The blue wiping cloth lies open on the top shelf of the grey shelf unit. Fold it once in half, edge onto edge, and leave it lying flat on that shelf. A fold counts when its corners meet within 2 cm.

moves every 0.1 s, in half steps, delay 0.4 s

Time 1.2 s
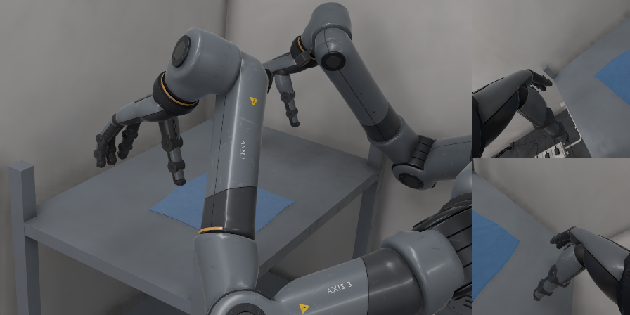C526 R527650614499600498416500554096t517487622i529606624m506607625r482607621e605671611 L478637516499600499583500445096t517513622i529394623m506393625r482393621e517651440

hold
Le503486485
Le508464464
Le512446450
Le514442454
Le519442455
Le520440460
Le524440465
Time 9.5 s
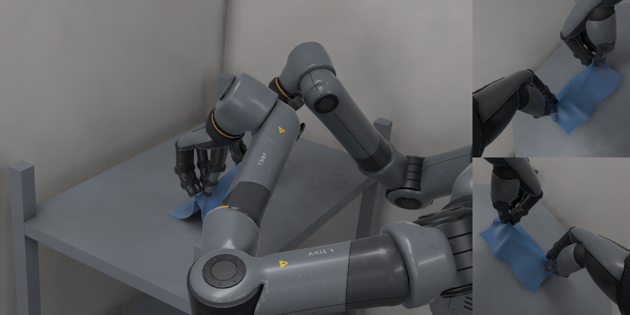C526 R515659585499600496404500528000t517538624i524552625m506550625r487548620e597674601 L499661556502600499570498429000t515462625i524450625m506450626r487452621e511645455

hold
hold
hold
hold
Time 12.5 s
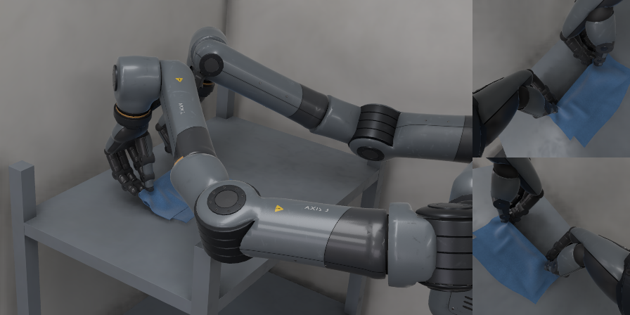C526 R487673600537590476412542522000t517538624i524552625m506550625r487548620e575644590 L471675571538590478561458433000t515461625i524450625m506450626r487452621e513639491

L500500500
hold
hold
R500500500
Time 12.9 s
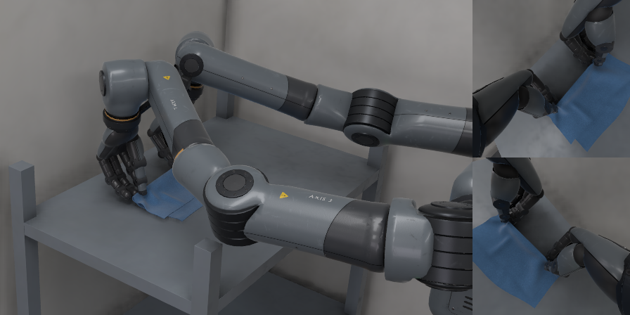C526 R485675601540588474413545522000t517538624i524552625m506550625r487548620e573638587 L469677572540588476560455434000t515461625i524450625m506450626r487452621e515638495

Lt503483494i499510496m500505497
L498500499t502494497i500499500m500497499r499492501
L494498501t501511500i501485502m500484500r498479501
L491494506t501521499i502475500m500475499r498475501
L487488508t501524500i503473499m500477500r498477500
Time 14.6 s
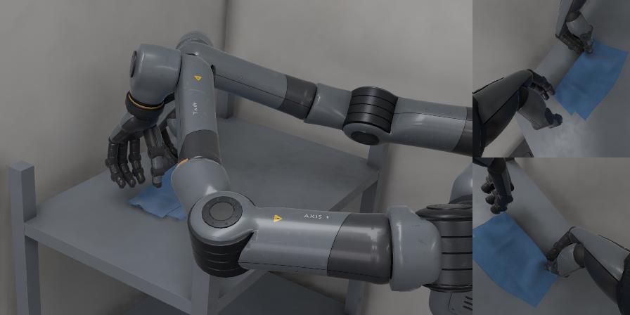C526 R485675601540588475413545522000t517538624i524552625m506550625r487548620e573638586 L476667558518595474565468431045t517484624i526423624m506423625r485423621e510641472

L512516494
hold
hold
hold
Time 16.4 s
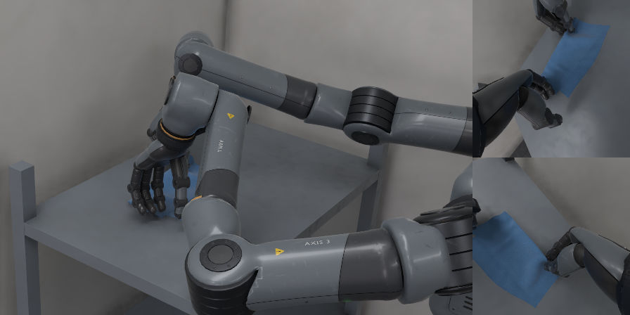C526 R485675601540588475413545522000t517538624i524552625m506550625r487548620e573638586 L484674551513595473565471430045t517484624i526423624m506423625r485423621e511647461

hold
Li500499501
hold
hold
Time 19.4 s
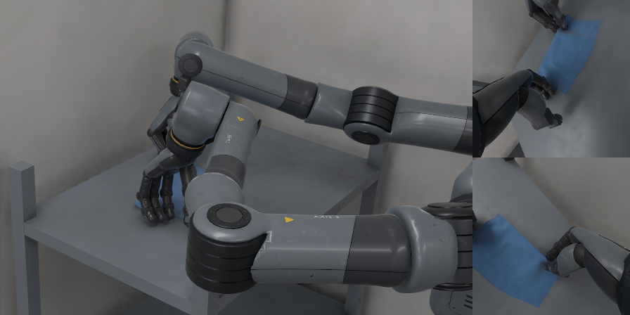C526 R485675601540588475413545522000t517538624i524552625m506550625r487548620e573638586 L488677550512596473566472430044t517484624i526423624m506423625r485423621e510630455

hold
Li500500501
Lt500499500i500499501m500501500r500501500
L498498499t500494500i500504500m500505500r500505500
L499488497i499505500m500505500
L501482503503494502500t500495500i499506500m500505500r500505500
L501482506514486505500t500499500i500501500m500501500r501506500
L502490508520480506500t501494499i500503499m500502499r501506500
L500494510524476507500t500498500i500502500m500501500r500501500
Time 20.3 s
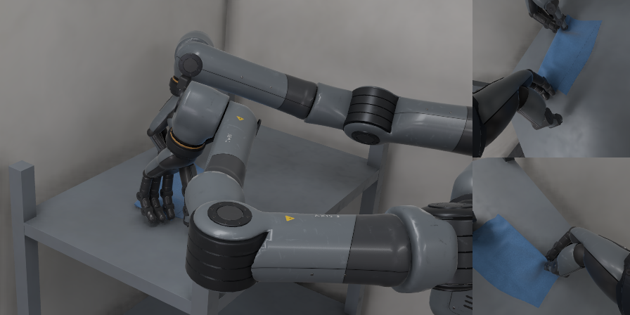C526 R485675601540588475413545522000t517538624i524552625m506550625r487548620e573638586 L488677549512596473565472430042t517483624i526424625m506424625r485424621e510630455

L501500513524476507500t500496500i500504500m500502500
L500504514522476508500t500493498i500505499m500503499
L500506514522476508500t500501500i500499500m500501500
L503504514524476507500i500498500m500499500
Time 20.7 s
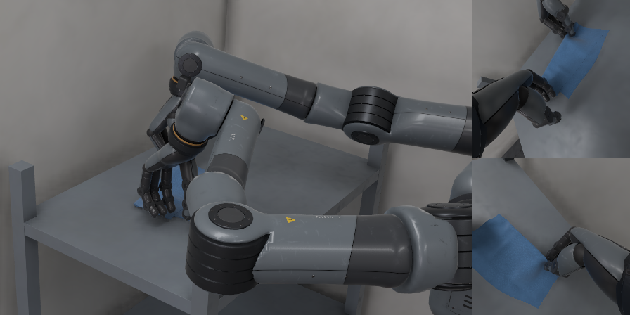C526 R485675602540588475413545522000t517538624i524552625m506550625r487548620e573638586 L488674551511598485574481435031t517476623i526429624m506429624r486432621e511631451

L502506511524476507500
L502508508524478507500
L503510507522478508500
L502512504520480506500
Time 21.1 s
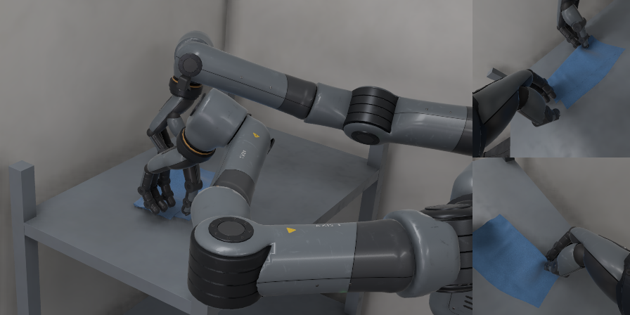C526 R485675602540588475413545522000t517538624i524552625m506550625r487548620e573638586 L487674555507600503585496448025t517473623i525432624m506431624r485430621e512634448

L502510501514486505500
L500506500506494502500
hold
hold
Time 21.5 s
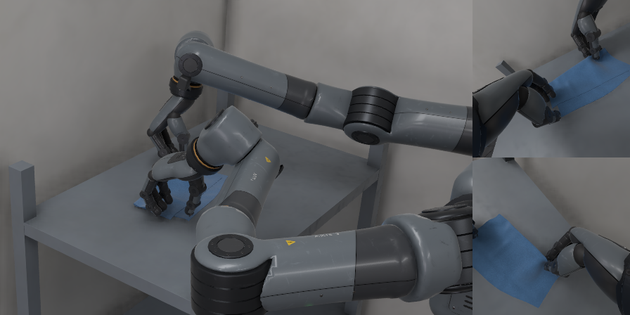C526 R485675601540588475413545522000t517538624i524552625m506550625r487548620e573638586 L487675557501598519592507461030t517476624i526430624m506430624r485430621e513637446

L502498501
L502502501
L502508501
L500512500
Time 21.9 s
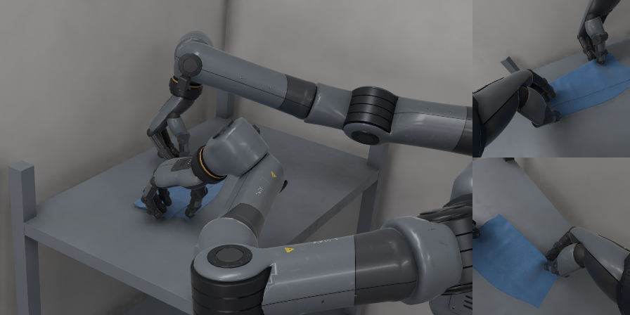C526 R485675602540588475413545522000t517538624i524552625m506550625r487548620e573638586 L487677558498597525594511468030t517476624i526430624m506430624r485430621e513639445

L499510502
L501508503
L502510501
hold
hold
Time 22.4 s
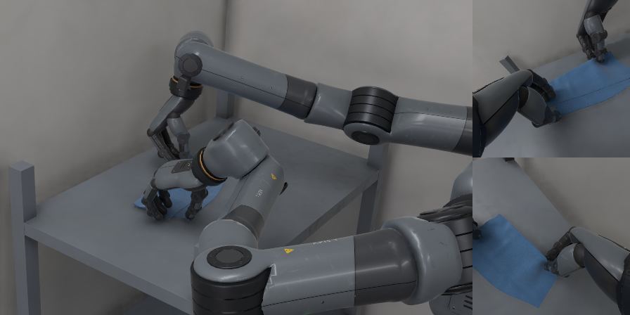C526 R485675602540588475413545522000t517538624i524552625m506550625r487548620e573638586 L487678558498597525594511468030t517476624i526430624m506430624r485430621e513640445

hold
Lt500502500
hold
hold
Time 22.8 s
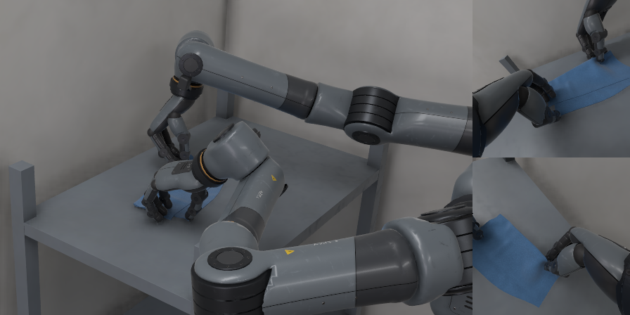C526 R485675601539588475413545522000t517538624i524552625m506550625r487548620e573638586 L488678558498597526594511468029t517476623i526430624m506430624r485430621e513641446

Lt500502501r500501500
L503508502501506503500t500495501i499506500m500506500r500505500
L509508501499516504500t500493500i499508500m500508500
L513508499498526506500t501496500i500502500m500501500r500505500
L512508501500534507500t501490498i500505499m500502499r500505500
L507506500500526507500t501488497i500506498m500503499r500505500
L504504501501512503500t501490497
L502504501r500503500
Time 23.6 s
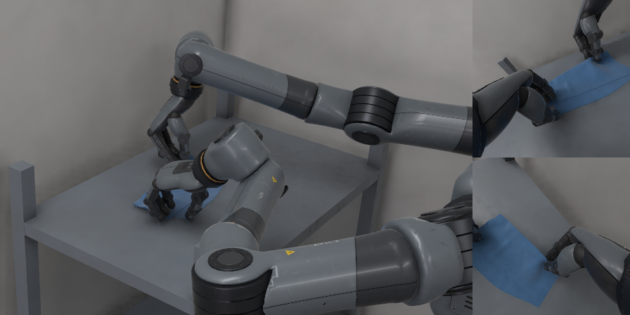C526 R485675601539588475413545522000t517538624i524552625m506550625r487548620e573638586 L489678558498597525591513460019t516471623i525436625m506435624r486435621e514640443

Lt500497500i500502500m500502500r500503500
L502504501500500500500m500502500
Lt500499500i500502500
L501504498t500498500i500503500m500503500r500503500
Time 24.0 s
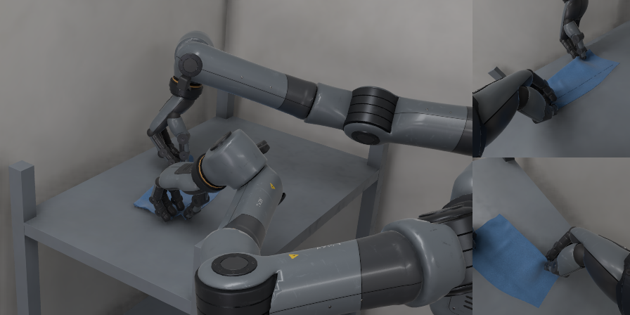C526 R485675601540588475413545522000t517538624i524552625m506550625r487548620e573638586 L490679558498597526584516448004t517460621i525441623m506437623r486439621e515639441

Lt500497499r500503500
Lr500504500
Lt500499500m500501500r500504500
Lt500502501i500500501
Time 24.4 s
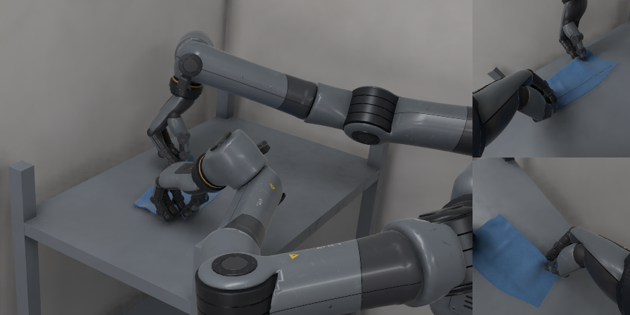C526 R485675601540588475413545522000t517538624i524552625m506550625r487548620e573638586 L490679559497597526583517447000t518457620i524443623m506440623r486441621e515640441

Lt500503501
Lt500504501i500499500
Lt500508502i500496500m500498501r499494500
Li500496501r499493500
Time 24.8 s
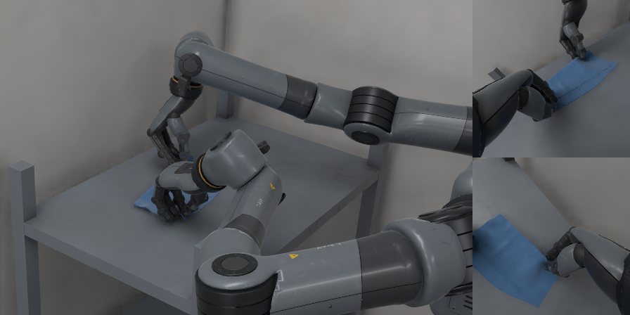C526 R485675601540588475413545522000t517538624i524552625m506550625r487548620e573638586 L490678558497597526583517447000t517457621i524444623m506442623r487444622e515639441

Lm500498501
Lt499503501r500496500
Lt499504501
L499498502498500499500t499510501i501495499m500494500r499494499
L499490502492502497500t499518501i501489500m500489500r499490500
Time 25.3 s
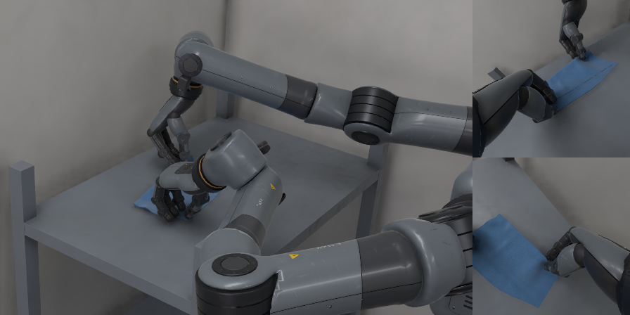C526 R485675601540588475413545522000t517538624i524552625m506550625r487548620e573638586 L490679558497597526583516447006t517463622i525441624m506441624r486441621e515639441

L497484501486504495500t499521500i501488500m500488500r499490500
L496482499479506495500t500514500
L494488498473508494500t500502500
L494494498472510491500t500496500
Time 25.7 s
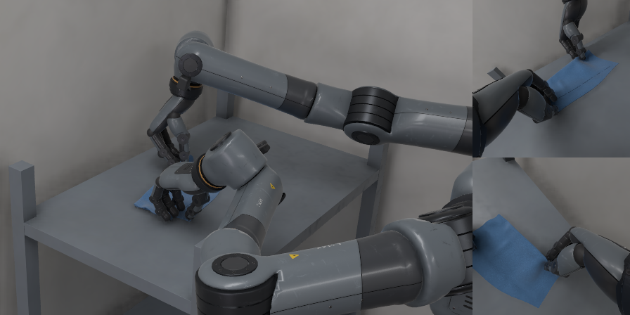C526 R485675601540588475413545522000t517538624i524552625m506550625r487548620e573638586 L490678558498597525583515447014t517469623i525438624m506437625r486435620e514639441

L494498501472510491500
L494498501471508492500t500497500
L496502499475508495500
L497506501479506495500
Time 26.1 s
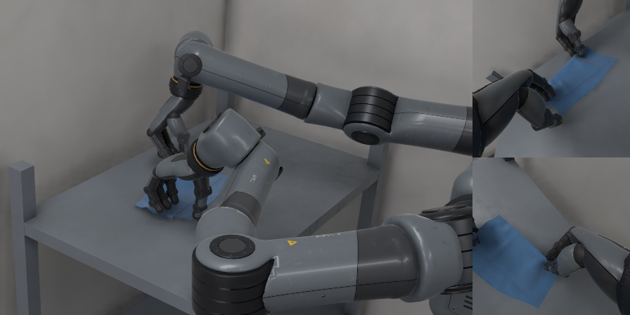C526 R485675601540588475413545522000t517538624i524552625m506550625r487548620e573638586 L490676557502599511582505442040t517485623i526428625m506428625r485427621e513635446

L499506502486504495500
hold
hold
hold
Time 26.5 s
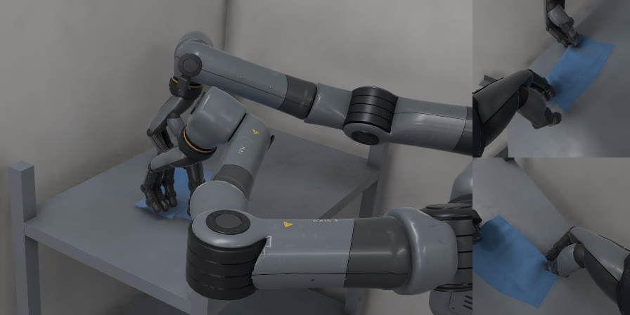C526 R485675602540588475413545522000t517538624i524552625m506550625r487548620e573638586 L489676557509599491577488438036t517480624i526427625m506427625r485427621e511632454

L501500498
L501504498
hold
L500504500
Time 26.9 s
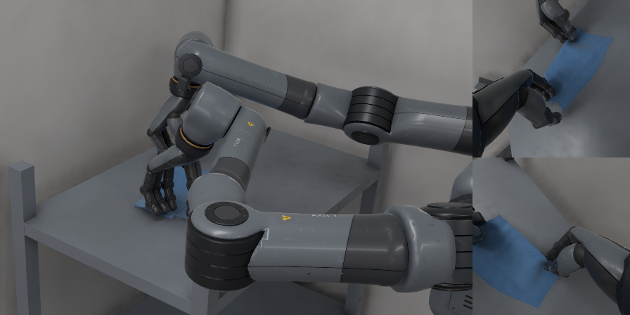C526 R485675602540588475413545522000t517538624i524552625m506550625r487548620e573638586 L489677557510598485576482437036t517479624i526427625m506427625r485427621e510632457

L500504500
hold
hold
Li500499500
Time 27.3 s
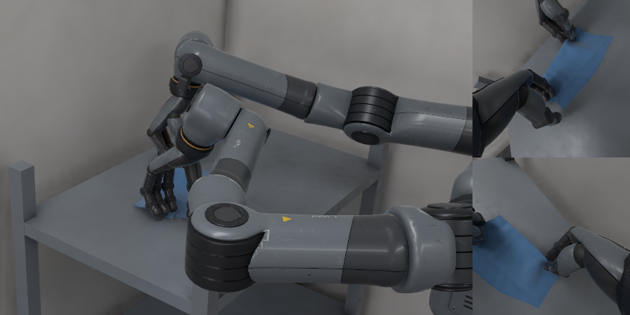C526 R485675602540588475413545522000t517538624i524552625m506550625r487548620e573638586 L489677556510598485576482437036t517479624i526427625m506427625r485427621e510632457

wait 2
L503502499
L507502500
L510502500i500499500
L513500499
L514500500
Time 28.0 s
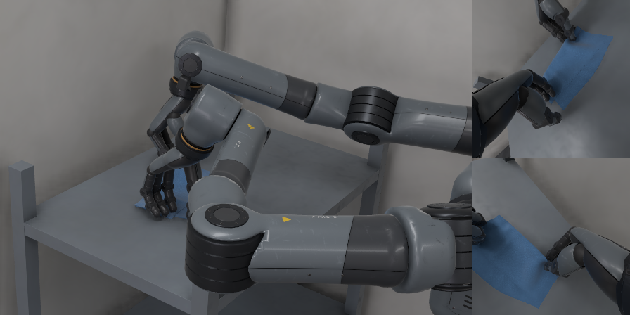C526 R485675601540588475413545522000t517538624i524552625m506550625r487548620e573638586 L489678556510598485576482437035t517479624i526428625m506427625r485427621e510632457

L516500501
L512500501
hold
hold
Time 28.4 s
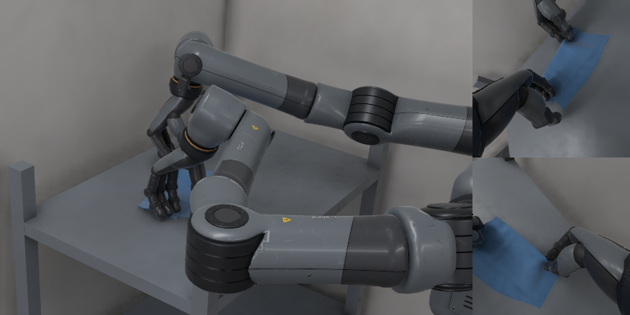C526 R485675601540588475413545522000t517538624i524552625m506550625r487548620e573638586 L491678556510598485576482437036t517479624i526427624m506427625r485427621e510632456

hold
Rt501513496i499491497m500497498r500502501 L502500501
Rt500501498i500503499m500507499r499512502
Rt500488500i501514501m500521502r498521501
Rt500483500i502518500m500524501r498522500
Rt500483500i502518499m500516499
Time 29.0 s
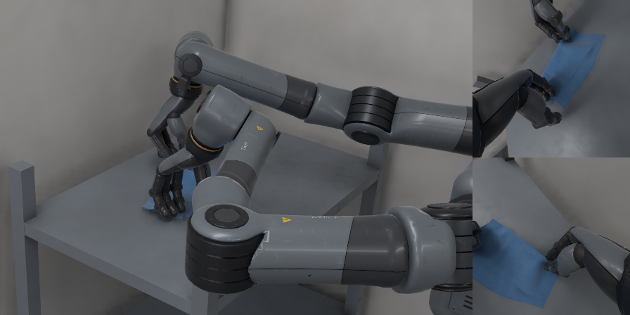C526 R485675601540588475413545522000t517538624i524552625m506550625r487548621e573638586 L493677556510598485576482437036t517479624i526427624m506427625r485427621e510632456

Ri501510499r499507499 Li500500501
hold
R500500500t500499500
L500502500
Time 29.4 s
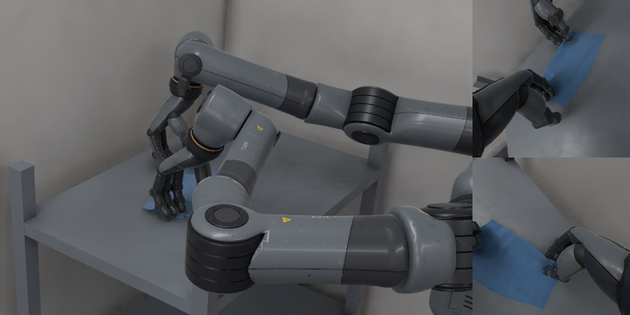C526 R485675601540588475413545522025t517526624i525566626m506570626r485569622e573638586 L493677557510598485576482437036t517479624i526427625m506427625r485427621e510632457

hold
R499496502501500503500 L500498500i500499500
R496492502504498505500 L500492500i500499499
R499484502505498506500 L499488497499506502500
R500476500505498506500 L496486495501516503500
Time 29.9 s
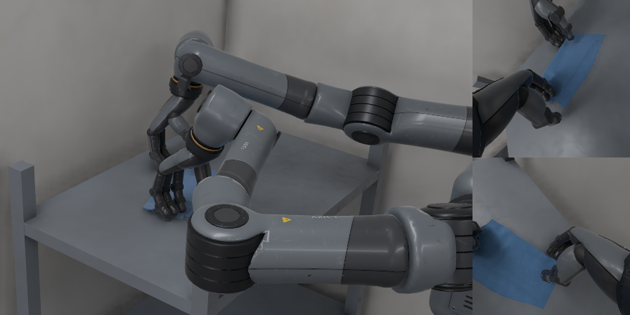C526 R485675601540588475413545522036t517520623i526573625m506573624r485573621e573638586 L493677557510598485576483437036t517479624i526427625m506427625r485427621e510632457

R505470496506496509500 L494490491501524503500
R511464491508496510500 L494496488501530503500
R522466481509496511500 L495500487503534502500i500501500
R536474469509496511500 L492498487503534502500
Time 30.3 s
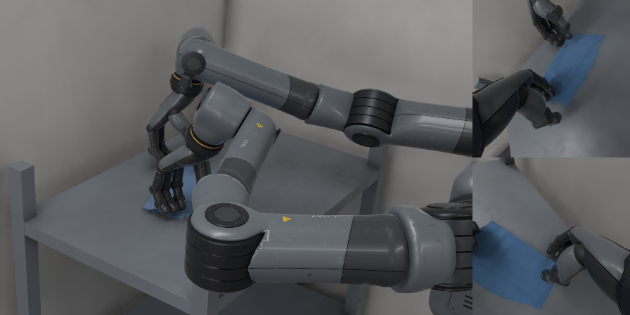C526 R484672602536591478411541522036t517520623i526573625m506573624r485573621e574640589 L492675556508598484572483433036t517479624i526427624m506427625r485427621e510632456

R549488456509494511500 L492498487502534504500
R557500445509494511500 L494502488501532503500
R563512436508496510500 L495502489501530503500
R564522432506496509500 L492502490502528501500
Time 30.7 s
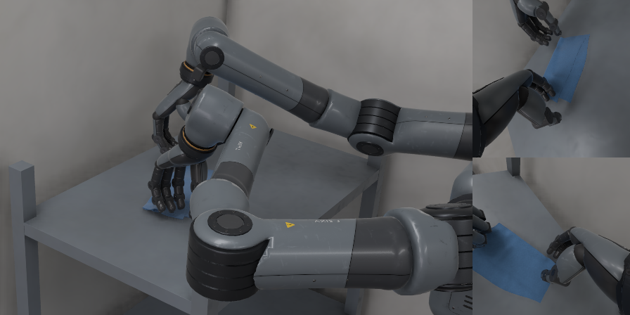C526 R488665598528595485408531522036t517520623i526573625m506574624r485573621e579650595 L491675554503599484555485418036t517479624i526427624m506427625r485427621e511631450

R560530434507496507500 L492502490502524501500
R551534443505496506500 L496500492502520501500
R539532457504496505500 L498500496501514503500
R525528474503498502500 L498504499
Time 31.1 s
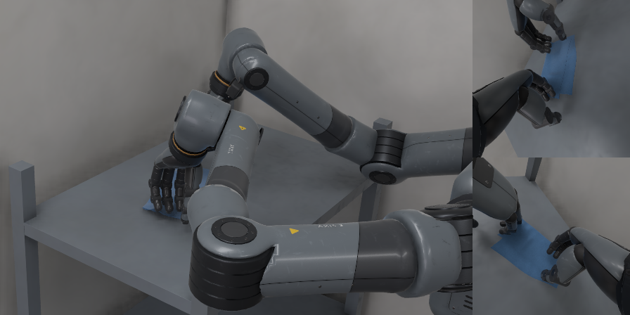C526 R499666587521597492405522521036t517520623i526573625m506574624r485573621e585662597 L489675552497599485537487408036t517479624i526427624m506427625r485427621e512631447

R512520486
L500504500
L500502500
hold
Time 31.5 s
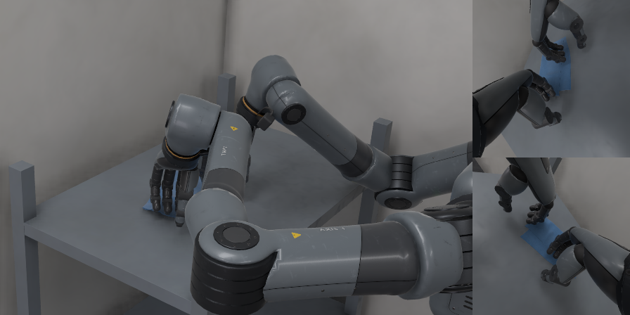C526 R509673577515599497403515519036t517520623i526573625m506574624r485573621e593675595 L488675551494599486525488404036t517479624i526427624m506427625r485427621e513632445

hold
R502502501 L502502501
R502508501 L503508502
R502512501 L503510502
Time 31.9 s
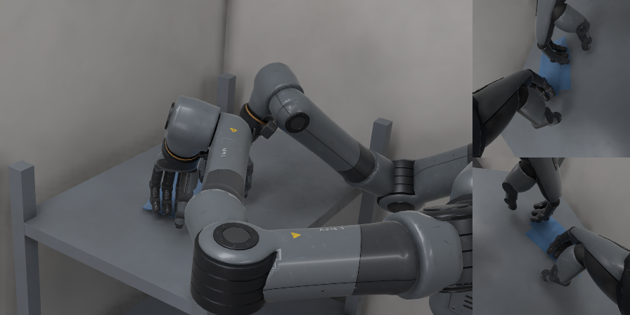C526 R509675576516599497403516519036t517520623i526573625m506574624r485573621e595677595 L488676551494599486525488404036t517479624i526427624m506427625r485427621e513632445

R500512500 L502510501
R500508500 L500506500
R503508499500500500500 L500504500
L500504500
R500506500
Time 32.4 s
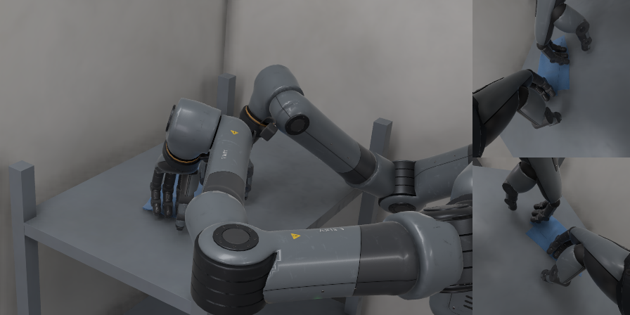C526 R510676576516599497403516519036t517520623i526573625m506574624r485573621e595678595 L488677551494599486525488404036t517479624i526427624m506427625r485427621e513632445

Ri500501500 Li500499501
hold
Ri500502500
L500504500
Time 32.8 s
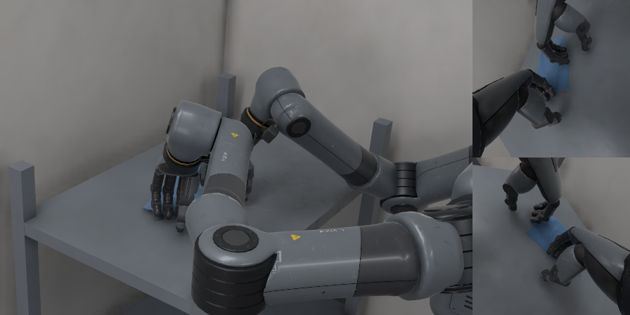C526 R510676576515599497403515519036t517520623i526572625m506574624r485573621e596678595 L489678551494599486525488404035t517479624i526428624m506427625r485427621e513633445

L504504501i500498500
Ri500502501 L510504500
L513504499
R500504500i500503501 L513504499i500498500
L514504500
L512504501
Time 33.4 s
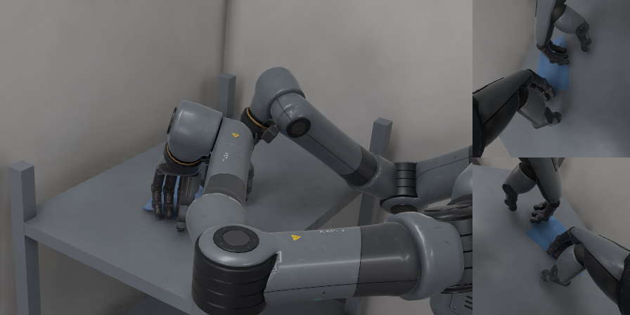C526 R510676576515599497403515519036t517520623i526572624m506574624r485573621e596678595 L489678551494599486525488404035t517479624i526428625m506427625r485427621e513633445

hold
hold
hold
L498504499
